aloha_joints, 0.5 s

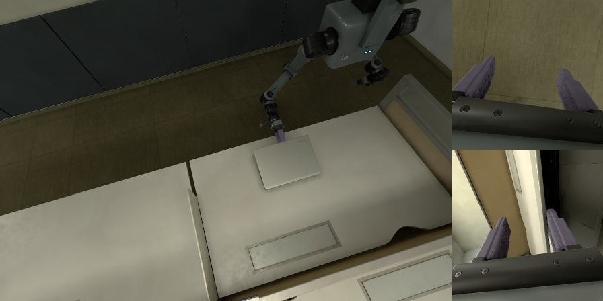R joints -32 -5 57 118 -57 -4 -72, 311 -467 872, 94 1 -35, -35 -1 -94, 57. L joints -63 -2 8 130 16 -99 -23, -44 308 751, -52 0 -85, 0 100 0, 94. Torso joints 430. Base. Camera 863 -855 2000, -46 4 -89, 25 96 -9
[-1.100, -0.036, 0.142, 2.276, 0.271, -1.732, -0.406, 1.00, -0.559, -0.087, 0.988, 2.051, -0.992, -0.062, -1.262, 0.60, 0.430, 0.000, 0.000, 0.000]

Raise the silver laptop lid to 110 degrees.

[-1.098, -0.035, 0.141, 2.276, 0.271, -1.734, -0.405, 1.00, -0.431, 0.069, 0.940, 2.214, -1.006, -0.283, -0.979, 0.59, 0.430, 0.000, 0.000, 0.000]
